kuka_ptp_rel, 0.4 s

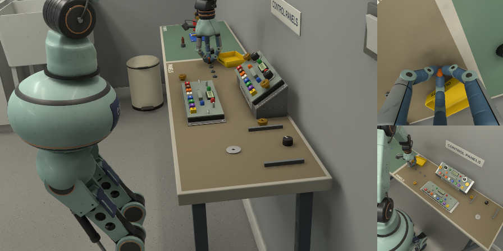R joints -34 36 102 -7 36 9, 405 283 21, 0 0 -100, 87 50 0, 8, tips 0 -13 147, 10 6 147, -10 6 147. Torso joints 289. Base. Camera 231 -1361 542, 4 90 -43, 99 -8 -7

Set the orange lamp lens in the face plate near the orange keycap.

PTP_REL {A1 -0.21, A2 -1.76, A3 -0.20, A4 0.26, A5 1.98, A6 -0.13}
GRIP(0.0)
